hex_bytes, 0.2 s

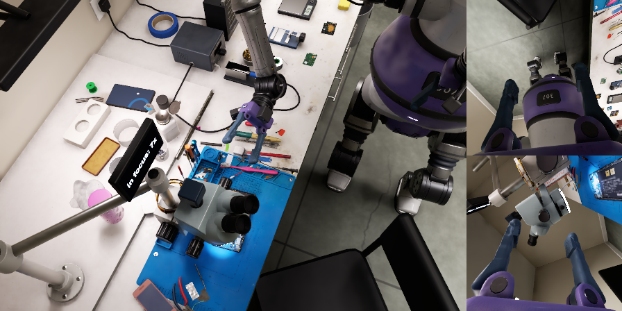R -45 892 485, -40 1 -92, 65 71 -27, 80. L 380 701 453, 0 100 0, -92 0 39, 100. Camera 1082, -7 88 46, 100 7 0

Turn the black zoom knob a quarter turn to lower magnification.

8047FD78680080080033D7FF801800800800800000
